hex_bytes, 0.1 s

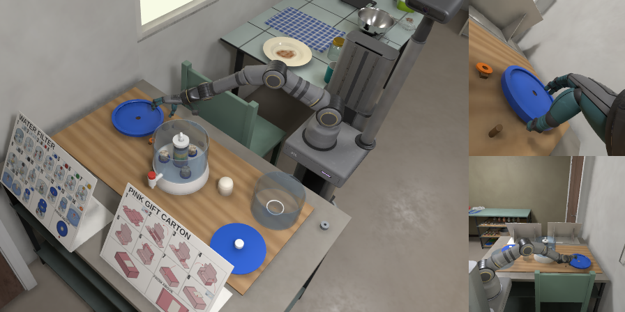R -169 1250 1312, -46 89 -2, -89 -46 -2, 68, tips 13 -1 104, 20 79 105, 6 79 105. Base. Camera 1317, 9 75 66, 99 -11 0

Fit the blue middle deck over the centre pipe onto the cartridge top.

80080080080080080026F800800800800800800800800800800800800
